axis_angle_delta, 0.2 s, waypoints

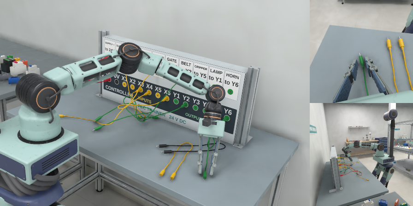R 386 -461 26, -46 -18 -87, -39 92 1, 27. Base. Camera -715 -863 796, 79 46 -41, 52 -85 6

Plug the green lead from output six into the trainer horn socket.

position: 0.0 0.0 -0.3; rotation: -0.32 -0.93 0.19 0.1
base: 0.0 0.0 0.0
